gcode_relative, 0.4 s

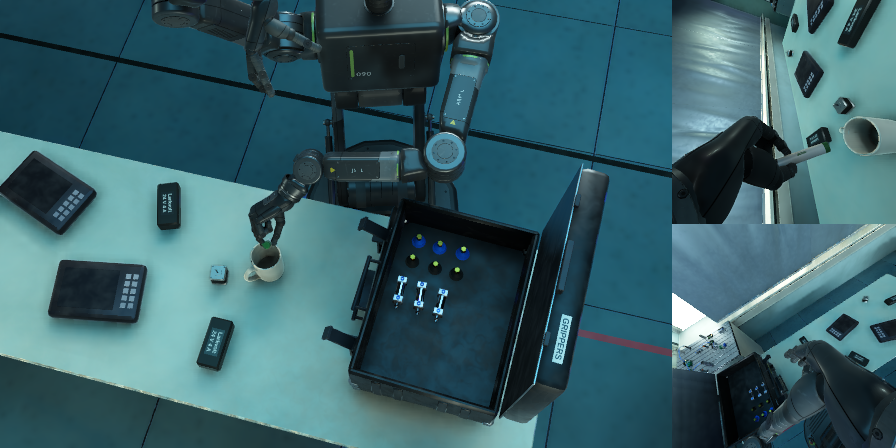R 320 -176 791, 46 62 -64, 49 -77 -41, 96, tips 15 -12 123, 21 106 124, 4 106 125, -13 107 122, -28 104 102. L 433 -290 255, 62 -4 -78, -4 100 -9, 3, tips 18 -33 125, 19 -59 125, 6 -45 63, -10 -43 56, -22 -42 51. Camera 1208 -51 2073, -41 -4 -91, 3 100 -5

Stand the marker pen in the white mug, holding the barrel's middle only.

T2 G91 G1 X-14.9 Y-20.8 Z-33.2 A4.6 B-7.1 C-11.0 S0.0
